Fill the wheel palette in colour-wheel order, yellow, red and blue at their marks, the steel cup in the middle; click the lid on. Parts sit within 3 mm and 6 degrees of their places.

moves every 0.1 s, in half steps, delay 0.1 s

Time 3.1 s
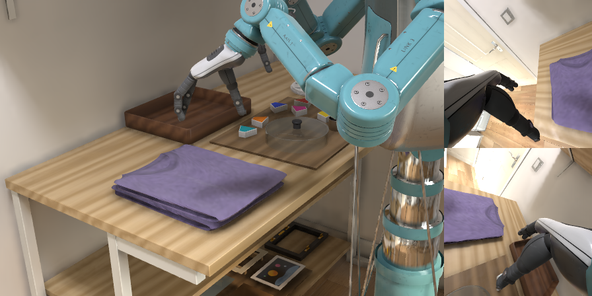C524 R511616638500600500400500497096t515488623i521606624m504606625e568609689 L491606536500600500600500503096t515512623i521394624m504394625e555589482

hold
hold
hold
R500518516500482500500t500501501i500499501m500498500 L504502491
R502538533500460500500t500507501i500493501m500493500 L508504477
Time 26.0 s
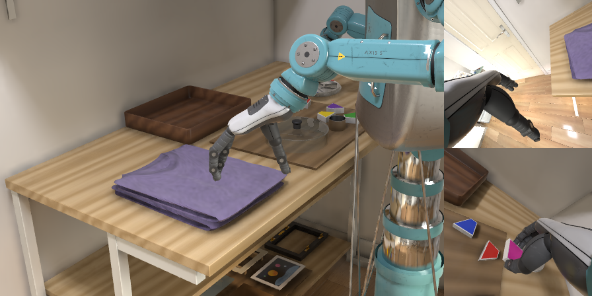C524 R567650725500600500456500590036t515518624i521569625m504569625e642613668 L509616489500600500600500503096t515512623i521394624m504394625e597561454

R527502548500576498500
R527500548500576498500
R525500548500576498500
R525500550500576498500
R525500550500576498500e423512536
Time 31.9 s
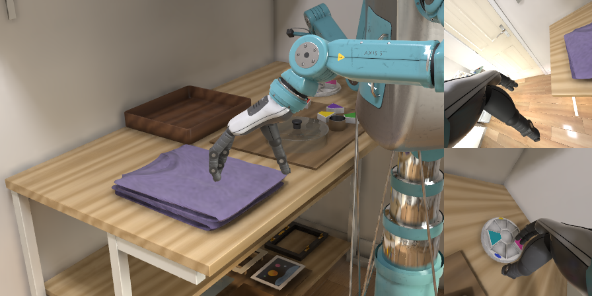C524 R572650743500600500522500598063t515507625i521586625m504586626e594628659 L509616489500600500600500503096t515512623i521394624m504394625e597561454

R470502464498420501500
R470502464498420501500
R470500464500422502500
R470500465500422502500
R468500465500422502500
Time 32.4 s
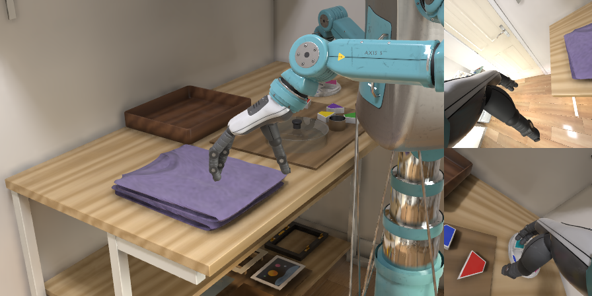C524 R564650733500600501451500587063t515507625i521586625m504586626e613627657 L509616489500600500600500503096t515512623i521394624m504394625e597561454

R470502465498422501500
R470502465498422500500
R470500465498420500500
R470500465498420501500
R470502465498422501500
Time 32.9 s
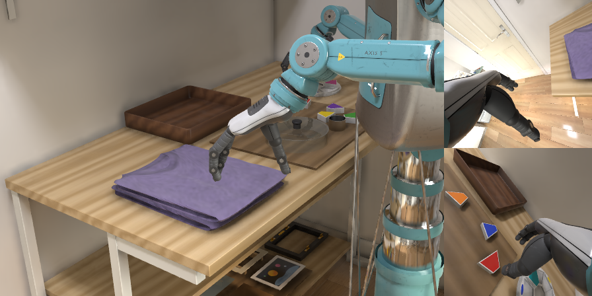C524 R555650723501600501405500530063t515507625i521586625m504586626e627621668 L509616489500600500600500503096t515512623i521394624m504394625e597561454

R470502465498422500500e495478561
R470500465498422500500
R467498467498422501500
R470500465500422500500
R470500465500422500500
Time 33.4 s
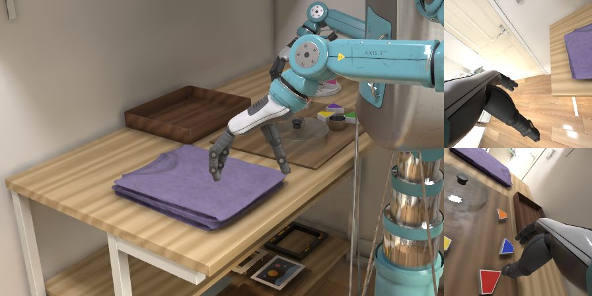C524 R547650713500600500409500458063t515507625i521586625m504586626e626615685 L509616489500600500600500503096t515512623i521394624m504394625e597561454

R470500465498422500500
R468500465498422500500e438480550
R468500463500422500500e432482543
R470498464500420500500e428478540
R468498463500420500500e427466543
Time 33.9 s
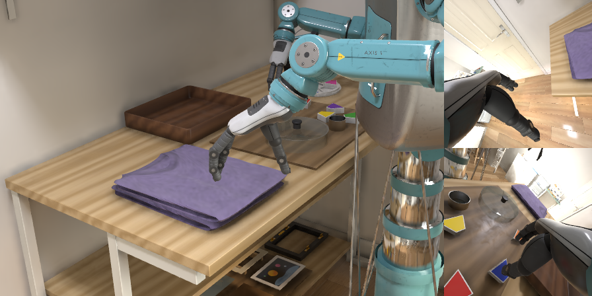C524 R539650703500600500461500408063t515507625i521586625m504586626e611609699 L509616489500600500600500503096t515512623i521394624m504394625e597561454

R468500463500422500500e426452547
R470500464500424500500e423448543
R470500464498422500500e417454528
R470502464498422500500e412460515
R470504464500422500500e413466503
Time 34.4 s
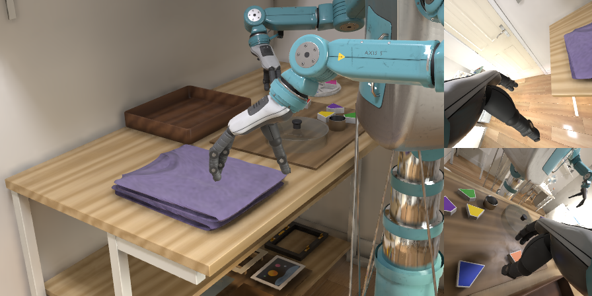C524 R530650693500600500534500406063t515507625i521586625m504586626e590597710 L509616489500600500600500503096t515512623i521394624m504394625e597561454

R470504464500422500500e414472491
R470508462500422500500e416478481
R472514464500426500500e424480475
R480526474500446500500e444490476
R487534484500470500500e466498481
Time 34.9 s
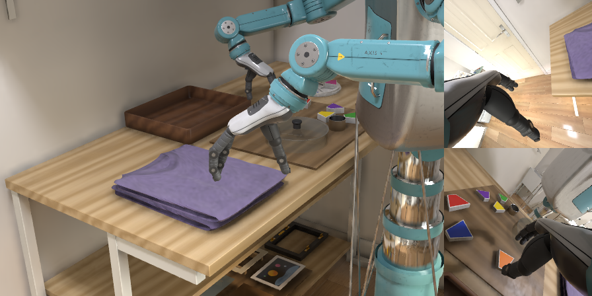C524 R523653683500600500587500450063t515507625i521586625m504586626e567590706 L509616489500600500600500503096t515512623i521394624m504394625e597561454

R496524493500486500500e484500490
R499508498
hold
R500500500
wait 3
R500520500t500504500i500495500m500495500
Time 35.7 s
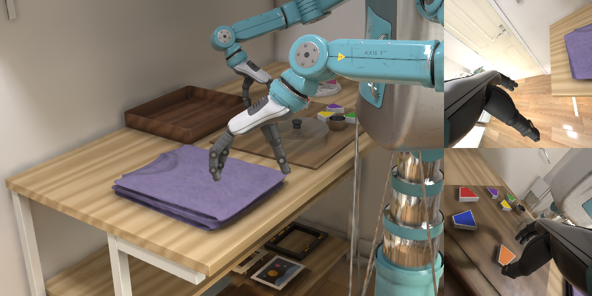C524 R522657682500600500591500459063t515507625i521586625m504586626e562590704 L509616489500600500600500503096t515512623i521394624m504394625e597561454

R500538500
R502542500i500495500m500495500
R502536500t500503500i500495500m500494500
R500528500t500503500i500495500m500494500
R500518500t500504500i500495500m500494500
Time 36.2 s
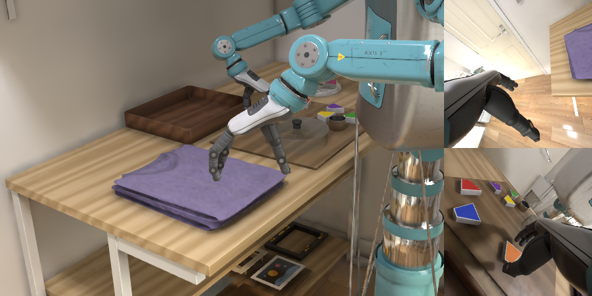C524 R522665682500600500591500459053t516511625i521580625m504579626e561593701 L509616489500600500600500503096t515512623i521394624m504394625e597561454

Rt500504500i500495500m500494500
Rt500504500i500495500m500494500
Rt499505500i500495500m500494500
Rt499505500i500495500m500494500
Rt500500499i500495500m500499499
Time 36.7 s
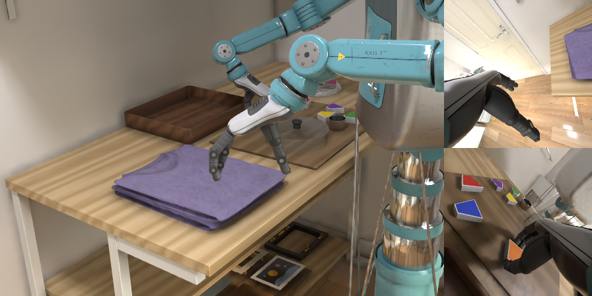C524 R522667682500600500591500459040t515516625i521572625m504570626e561594700 L509616489500600500600500503096t515512623i521394624m504394625e597561454

Rt500502499i500499500m500498499
Rt500509499i500497499m500496499
Rt501516498i500494498m500494499
Rt501519497i499490498m500493498
Ri499490498
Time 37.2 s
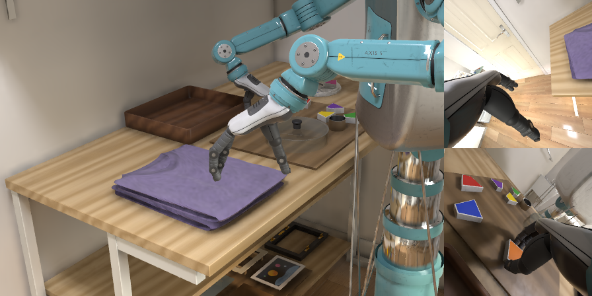C524 R522667682500600500591500459036t515518624i521569625m504569626e561594700 L509616489500600500600500503096t515512623i521394624m504394625e597561454

R500494500m500492497
R500466500
R500434500
R500422500
R500428500e506466524
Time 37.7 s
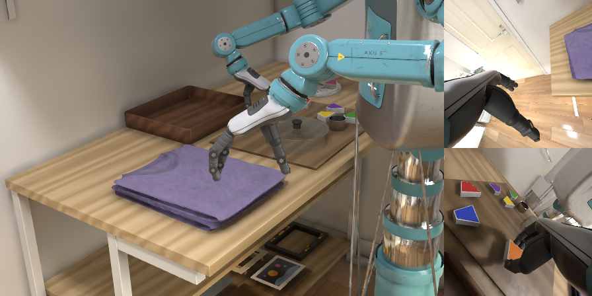C524 R522660682500600500591500459036t515518625i521569625m504569626e562591703 L509616489500600500600500503096t515512623i521394624m504394625e597561454

R500456500
hold
hold
hold
B497498495
